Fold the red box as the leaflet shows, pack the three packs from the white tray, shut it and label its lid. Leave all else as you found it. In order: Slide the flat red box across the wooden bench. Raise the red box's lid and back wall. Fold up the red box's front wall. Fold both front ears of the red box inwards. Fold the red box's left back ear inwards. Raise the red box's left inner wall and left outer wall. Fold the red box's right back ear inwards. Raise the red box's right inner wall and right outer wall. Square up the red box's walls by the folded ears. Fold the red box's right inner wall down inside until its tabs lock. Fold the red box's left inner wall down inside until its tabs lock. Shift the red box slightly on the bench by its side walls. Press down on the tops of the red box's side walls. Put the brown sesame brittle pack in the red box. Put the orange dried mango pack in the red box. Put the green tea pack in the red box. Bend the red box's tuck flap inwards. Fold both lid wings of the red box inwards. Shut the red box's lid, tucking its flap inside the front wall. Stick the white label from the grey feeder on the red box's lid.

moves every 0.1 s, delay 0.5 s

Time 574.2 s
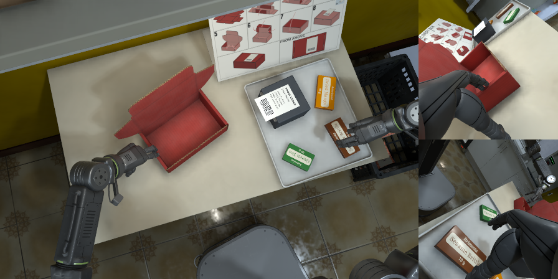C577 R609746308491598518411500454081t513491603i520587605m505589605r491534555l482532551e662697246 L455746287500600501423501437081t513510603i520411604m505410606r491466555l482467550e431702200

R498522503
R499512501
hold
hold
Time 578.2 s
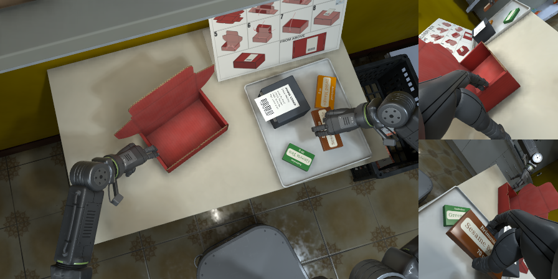C577 R582738312497598520402501481050t513509604i520572605m505572605r492535547l482535543e656693257 L455746287500600501423501437081t513510603i519411604m505410605r491466555l482467550e431702200

R429497501501522501500
R429497501501522501500
R428497501501523501500
R428497501501523501500 Lm500501500
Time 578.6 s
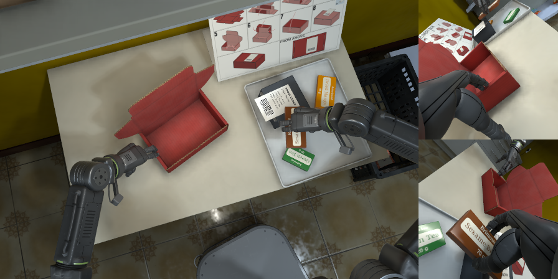C577 R559737313502598520400501506050t513509604i520572605m505572605r491536547l481535543e646687269 L455746287500600501423501437081t513510603i519411604m505410605r491466555l482467550e431701200

R428498501501523501500
R428498502501522501500e420493521
R429498502501522501500e418494514
R429497502501522501500e416495507 Li501500500
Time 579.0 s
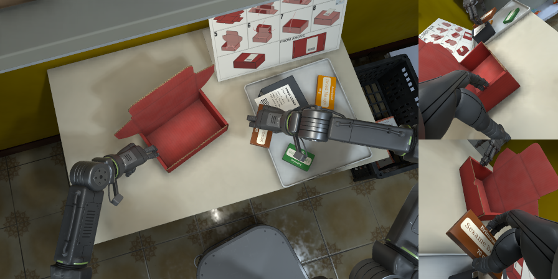C577 R537737314508598519405501530050t513509604i520572605m505572605r491536547l481535543e628681282 L455746287500600501422501437081t513510603i519411604m505410605r491466555l482467550e431701200

R430499501501522501500e415498500
R434509501501521501500 Li501501500m499501501
R441522501501519501500
R459539500502514501500
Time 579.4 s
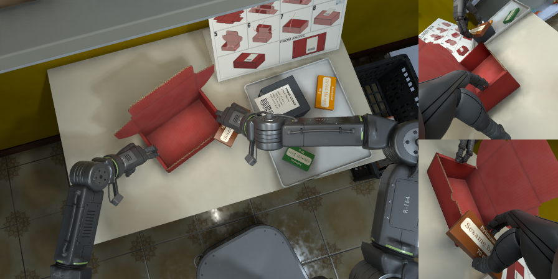C577 R514737314512598516415502553050t513509604i520572605m505572605r491536547l481535543e603678289 L455746287500600501422501437081t513510603i519411604m505410605r491466555l482467550e431701200

R477553500
R491557499 Li500501500m500502501
R498553499e486530498 Li499503501
R500539499 Li499504502
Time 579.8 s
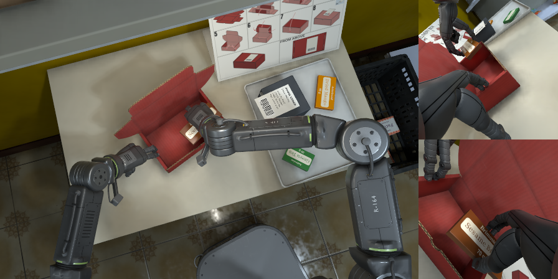C577 R495738315515598514428502569050t513509604i520572605m505572605r491536547l481535543e583678289 L454746287500600501422501437081t513510603i520411604m505410605r491466555l482467550e431702200

R501525499 Li499501501
R501514500 Lm499502501
R501508500 Li500500499
Li500499499
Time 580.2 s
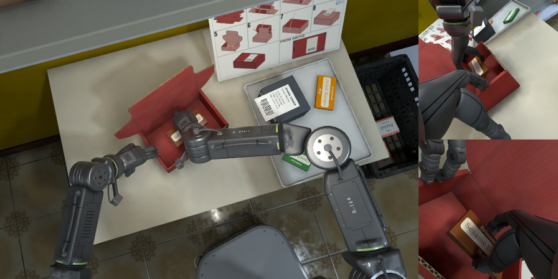C577 R486756315516598513435501576050t513509604i520572605m505572605r491536547l481535543e567690287 L454746287500600501422501437081t513510603i520412604m505410605r491466555l482467550e431702200

Li500498499
hold
Li500496499
Lm500501501
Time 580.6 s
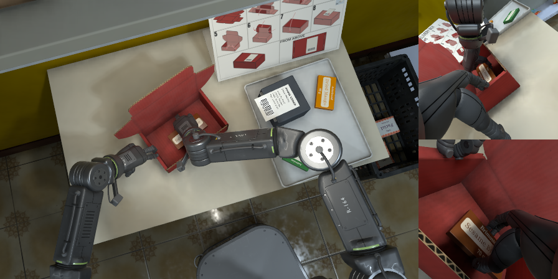C577 R486762315516598514435500576050t513509604i520572605m505572605r491536547l481535543e566693287 L455746287501600501422501437081t513510603i520413605m505410605r491466555l482467550e431702200

Li501496498
Rt501511499i499494500m500494500
Rt501500500i500499500m500499500 Li501497499
Rt500499500i500501500m500501500
Rt500499500i500502500m500502500
Rt500499500i500502500m500502500 Li500499500m500502500
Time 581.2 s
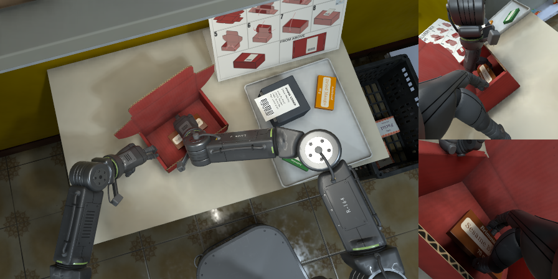C577 R486763315516598514435500576050t513509604i520572605m505572605r491536547l481535543e566693287 L454746287501600501422501437081t513510603i520412605m505410606r491466555l482467550e431702200

Rt500498500i500503500m500503500 Li499501500
Rt500490500i500508500m500508500r500500502l501499502 Li499502501
Rt500492500i500506500m500506500r500499503l500499502
Ri500502500m500503500r500498506l501498504 Lm500502501
Rt500499500i500499500l500500503
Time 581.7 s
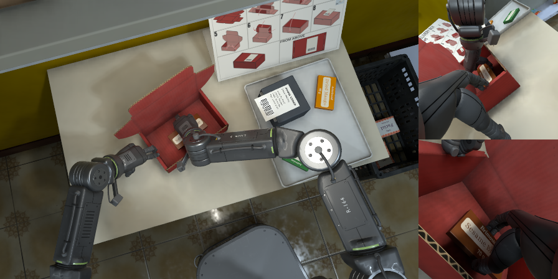C577 R486763315516598514435500576055t513507604i520574605m505574605r491536547l481535543e566693287 L454746287501600501422501437081t513510603i520409604m505410605r491466555l482467550e431702200

R501491500r500500503l501499504
R501475500r500500502
R501457500
R501444499r500500502l500500501e505469500 Li500501500
R504438500499499500500l500500501
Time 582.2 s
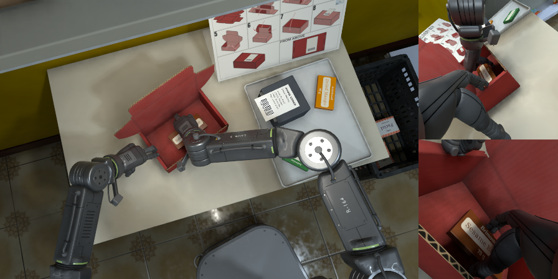C577 R486763315516598514435500576069t513499604i520580605m505580605r491534551l482534546e566693287 L454746287500600501422501437081t513510603i520410604m505410605r491466555l482467550e431702200

R510437501499498500500
R523446505498496500500 Li501500500
R539462510498493501500
R553479514497491502500e560492508 Lm500503501
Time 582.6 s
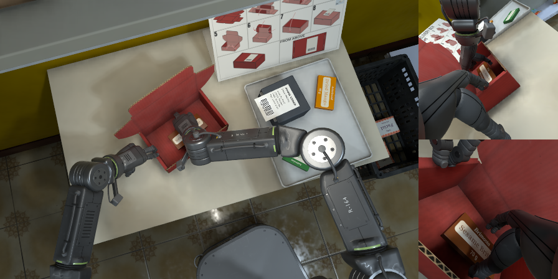C577 R486757315516598514435500576068t513499605i520579605m505580605r491534554l482533549e567690287 L454746287501600501422501437081t513510603i520411604m505410605r491466555l482467550e431702200

R562492517497489502500e567499506
R566499517497488502500e570501501
R567502517497488501500 Li499500500
R566503517496488501500
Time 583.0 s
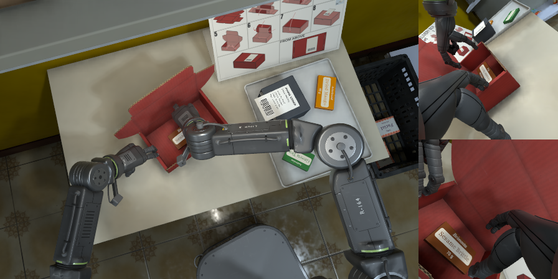C577 R490736316515598513433500574068t513499605i520579605m505580605r491534555l482533550e577678288 L454746287501600501422501437081t513510603i520411604m505410605r491466555l482467550e431702200

R566502517496488501500
R566502517496488502500
R566503517497488502500
R566503517497488502500e550512481
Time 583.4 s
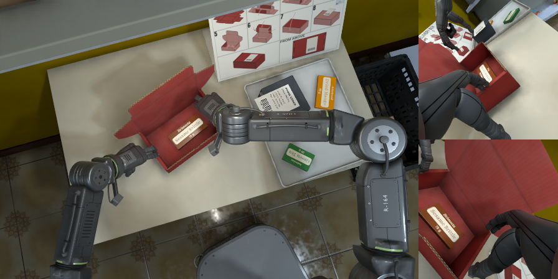C577 R509732322511599512424500565068t513499605i520579605m505580605r491534555l482533550e599678290 L455746287500600501423501437081t513510603i521411604m505411605r491466555l482467550e431702200

R566503517497488501500e544510480 Lm499502500
R565501517497488501500
R565502517497488501500
R565501517497488502500 Lm500501501
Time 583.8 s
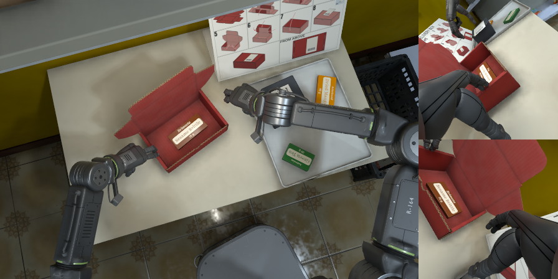C577 R530733327508599510416502554068t513499605i520579605m505580605r491534555l482533550e620682285 L455746287500600501423501437081t513510603i520411604m505411605r491466555l482467550e431702200

R565502517497488502500
R565501517497488502500 Li501500500
R565502517497488501500
R564504517497488501500
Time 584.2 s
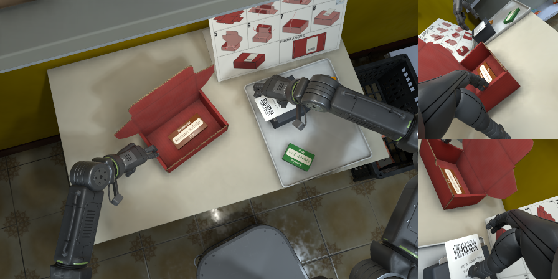C577 R551734333505600507410502543068t513499605i520579605m505580605r491534555l482533550e634686279 L455746287500600501423501437081t513510603i520411604m505411605r491466555l482467550e431702200

R563508516497488501500
R554517514497490501500e496505502 Lm500501500
R539529510498493501500e495507505
R523531505499496500500e494508505
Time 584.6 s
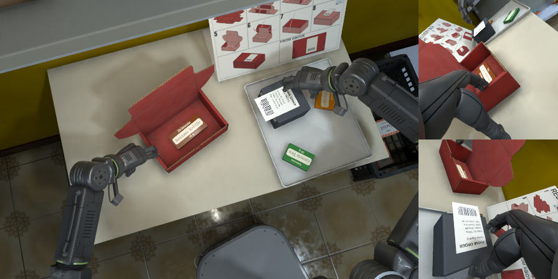C577 R570735338502600504405501532068t513499605i520579605m505580605r491534555l482533550e640689275 L455746287500600501423501437081t513510603i520411604m505411605r491466555l482467550e431702200

R511522502e496506503 Lm500500501
Li499500500
hold
hold
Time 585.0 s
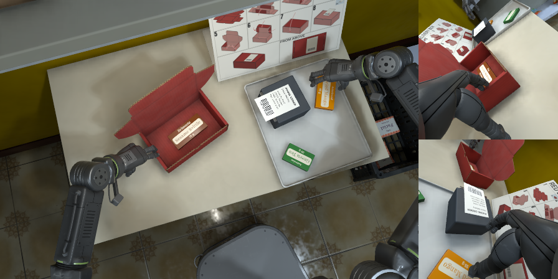C577 R592738344500600500402500518068t513499605i520579605m505580605r491534555l482533550e641691274 L455746287500600501423501437081t513510603i520411604m505411605r491466555l482467550e431701200

hold
R499512498500499500500t500498500i500503500m500502500
R499525498 Lm501500500
R500536498500498500500i500502500
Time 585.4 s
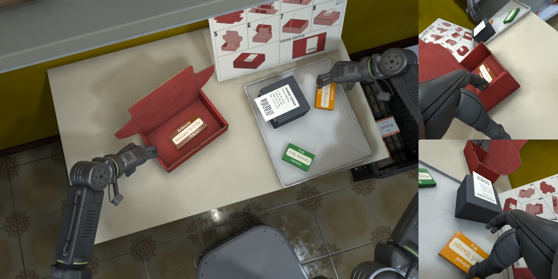C577 R596746346500600499401500515068t513499605i520579605m505580605r491534555l482533550e640693274 L455746287500600501423501437081t513510603i520411604m505411605r491466555l482467550e431701200

R500539498
R500535499
R500529498
R500518499
Lm500500501
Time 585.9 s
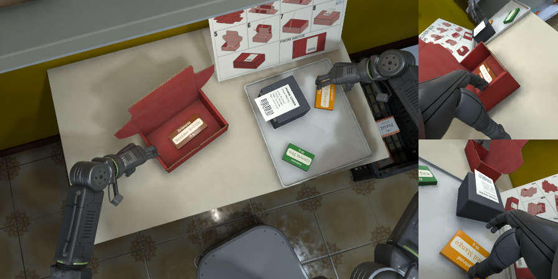C577 R596750345500600499401500515072t513497605i520582605m505581605r491534555l482533550e639695275 L455746287500600501423501437081t513510603i519411604m505410605r491466555l482467550e431701200

hold
hold
hold
Rt500505500i500495500m500495500
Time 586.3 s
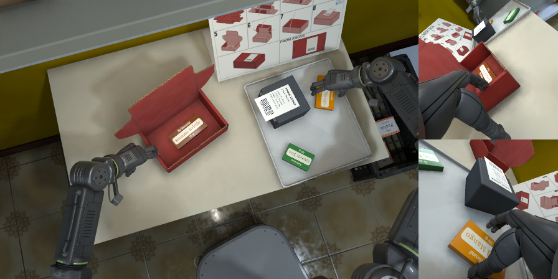C577 R596762345500600499401500513072t513497605i520582605m505582605r491534555l482533550e638699276 L455746287500600501423501437081t513510603i520411604m506410605r491466555l482467550e431701200

hold
hold
Rt500504500i500496500m500495500
Rt500504500i500495500m500495500
Rt500504500m500495500
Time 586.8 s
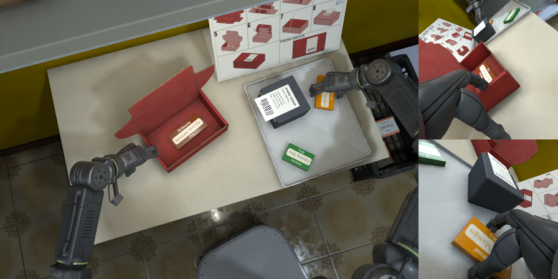C577 R596763345500600500401500513071t513498605i520581605m505581605r491534555l482533550e637699276 L455746287500600501423501437081t513510603i519411604m505410605r491466555l482467550e431701200

Rt500504500i500495500m500495500
Rt500499500i500501500m500495500 Lm499500500
Rt500505500i500498500m500498500
Rt500514499i500494500m500495499r500500498l500500498
Rt501523498i499490500m500491499l501500498
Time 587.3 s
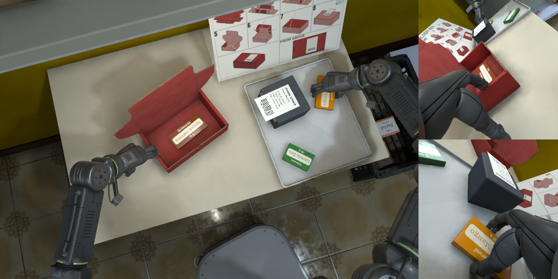C577 R596763345500600500401500514057t513505605i520574605m505574605r491534555l482533550e637699276 L455746287500600501423501437081t513510603i519411604m505410605r491466555l482467550e431701200

Rt501522498i499490500m500490498r500500498 Lm500501500
R499494499t501523497i499488499m500488498r500500498l501500498
R499484499t501522497r500500498
R499468499r500500498l500500498 Li501500500
R500454498m499488498r500500498l500500498e507483496
R500444498e507480497 Lm500500501
R499442499r500500498l500501498
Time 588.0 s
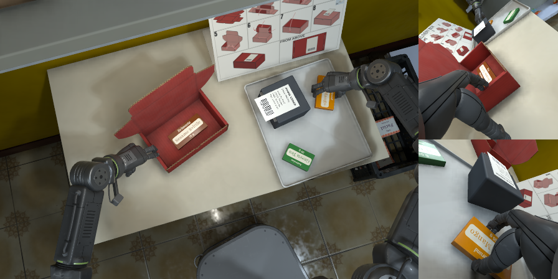C577 R596763345500600499401500514053t513507605i520573606m506572605r491534553l482533548e638699276 L455746287500600501423501437081t513510603i519411604m505411605r491466555l482467550e431701200

R499452499
R499470499r500501498l500501498
hold
hold
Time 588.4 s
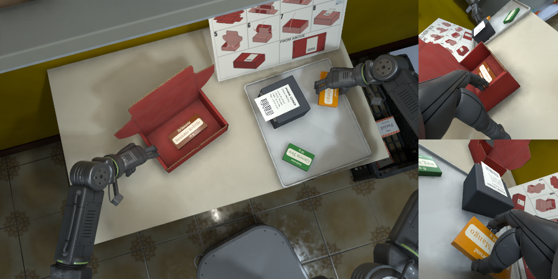C577 R596751345500600500401500514053t513507605i520572605m505572605r491534551l482533546e640695275 L455746287500600501423501437081t513510603i520411604m505411605r491466555l482467550e431701200

Rr500501499l500501499
hold
R497499498
R482499494500503500500
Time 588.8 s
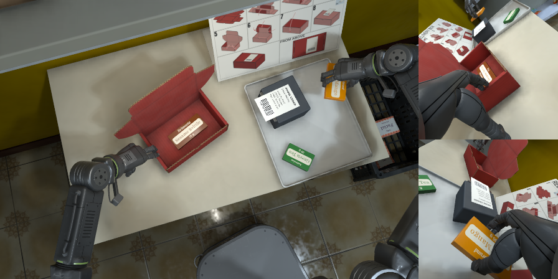C577 R596739345500600500401500514053t513507605i520572605m505572605r492535549l482534544e641691274 L455746287500600501423501437081t513510603i520411604m505410605r491466555l482467550e431701200

R465498489500507500500
R450498485501510500500
R442497483501511500500
R438498482500511500500e492494505 Lm501500500
R436498481500511501500e488491509
